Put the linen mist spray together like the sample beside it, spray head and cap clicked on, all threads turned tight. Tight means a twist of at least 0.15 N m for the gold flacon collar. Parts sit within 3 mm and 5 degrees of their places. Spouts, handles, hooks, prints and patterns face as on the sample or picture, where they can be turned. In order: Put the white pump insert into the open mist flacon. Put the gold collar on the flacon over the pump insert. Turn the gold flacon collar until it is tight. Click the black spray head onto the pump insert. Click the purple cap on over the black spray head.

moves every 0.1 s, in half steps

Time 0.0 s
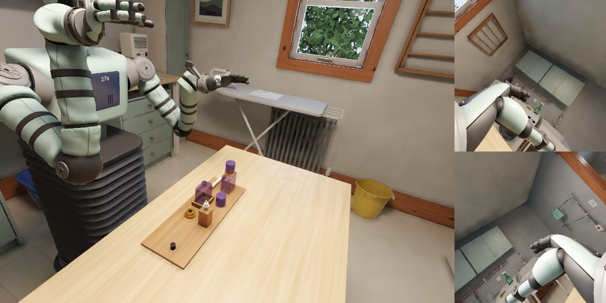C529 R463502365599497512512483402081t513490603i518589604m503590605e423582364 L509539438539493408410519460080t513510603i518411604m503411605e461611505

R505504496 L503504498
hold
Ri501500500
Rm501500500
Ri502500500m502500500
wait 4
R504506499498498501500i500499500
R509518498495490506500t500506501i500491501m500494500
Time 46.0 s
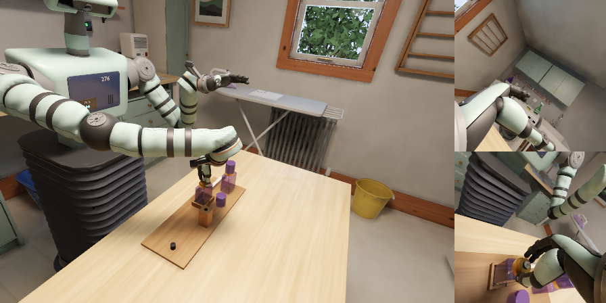C529 R492609399500600500466500594030t513518605i520560605m505560606e434564373 L509539438539493408410519460080t513510603i518411604m503411605e461611505

R510506497500492500500i500496500m500494500
Rt500499500i500496500m500494500
Ri500496500m500494500
Ri500495500m500500499
Rt500505499i500499500m500498499
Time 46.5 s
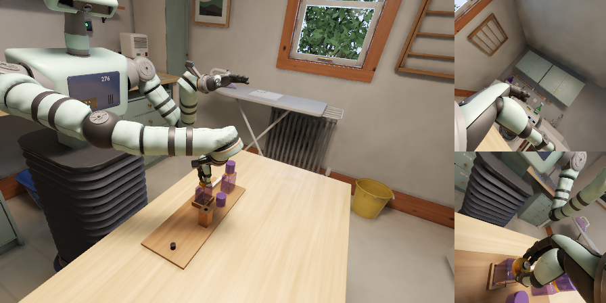C529 R492609399500600500463500593023t513518605i520554606m505554605e435563375 L509539438539493408410519460080t513510603i518411604m503411605e461611505

R511504494500504500500t501511498i500499499m500497498
R509504496500522500500t501512498i499498499m500495499
R508506497500544500500i499496499m500494498
R505506496501572502500t501511498i499495499m500493498
R502508496501594502500t501512497m500493497
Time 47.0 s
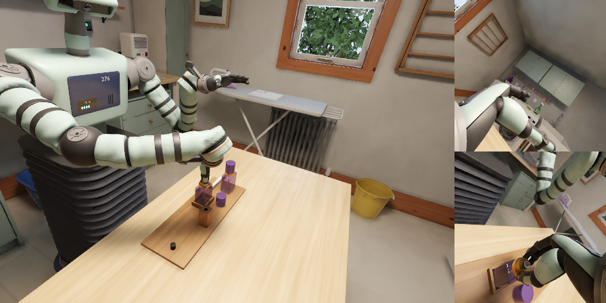C529 R492609399500600499495501600021t512521605i520555605m505554606e428569363 L509540438539493408410519460080t513510603i518411604m503411605e461611505

R502508496500602500500t502514496m500492497
R503510498502604499500t503515496i499495499
R503514498502604499500t503516495i499494498m500491496
R503520498500604500500t504517495m500490496e459506459
R503524498500604500500e474508479
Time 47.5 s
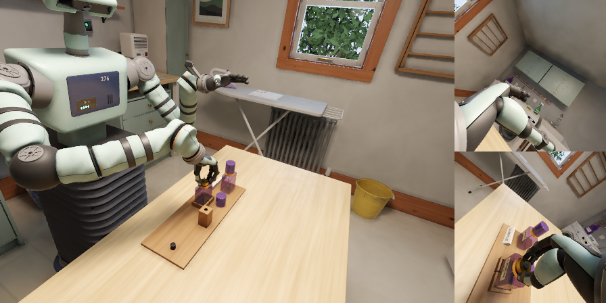C529 R492609399500600499586501552021t511521604i520553604m505554605e415574347 L508539438539493408410519460080t513510603i518411604m503411605e461611505

R503526498500604500500t503519495i499493499e492510496
R503526498500606500500t504521494i499493498e508512514
R503526498500606503500
R503526498500606503500
R503526498498602501500
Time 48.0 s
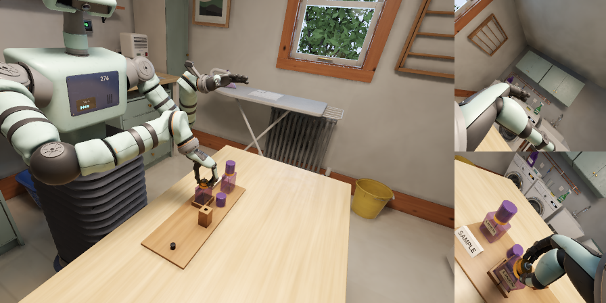C529 R492610398501600500590499457020t505522604i521552604m506555605e419575353 L508539438539493408410519460080t513510603i518411604m503411605e461611505

R502526496498584501500
R502524496500560503500
R501524494500534503500t510517496i498496499m498489498
hold
R500526493501504504500t510519495i499495499m498488497
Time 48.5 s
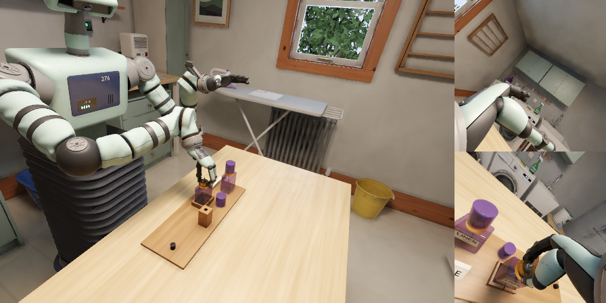C529 R493610399502600499569498427020t504522603i520551604m507556604e425576362 L509539438539493408410519460080t513510603i518411604m503411605e461611505

hold
R500524493502500506500t508515497i499496499m498491498
R501516494502490506500t503505500i499499500m499497500
R501508494501482504500t500499500i500501500m500501500
R501506494502488503500t500499500i500501500
Rt500498500i500502500m500503500
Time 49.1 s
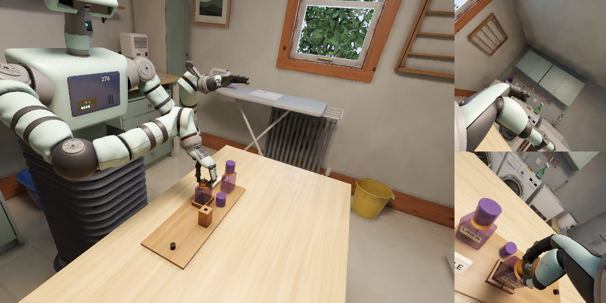C529 R492609398501600500575499434022t504520604i520552604m507556604e424576360 L509540438539493408410519460080t513510603i518411604m503411605e461611505

Rt500498500i500503500m500503500
Rt501494500i500508501m500507501
Rt505493500i500513501m499506500
R504496495t507495501i499513501
R502476493i499506500
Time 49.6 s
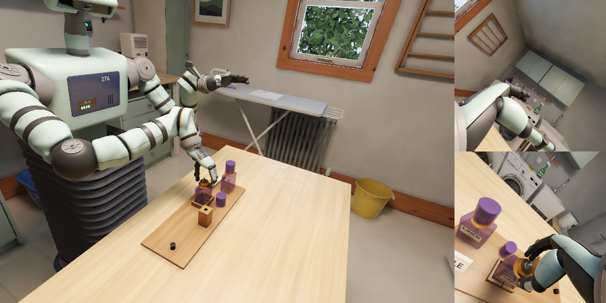C529 R492609398500600500575500434038t508514604i520564605m507564605e424575360 L509539438539493408410519460080t513510603i518411604m503411605e461611505

R496476478500498500500t504500500i500501500m499501500
R488492451t503500500
R478512428500498500500
R472528413500496500500
R472534406501496502500
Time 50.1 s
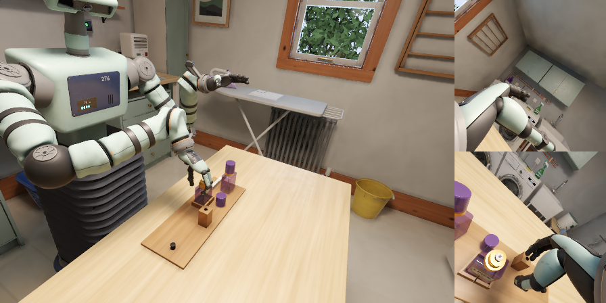C529 R487607384500600500576499436039t512513604i520565605m506565605e415576349 L509539438539493408410519460080t513510603i518411604m503411605e461611505

R472534406501496502500
R471536409
R472534411498498501500
R475532421498496501500
R481528434
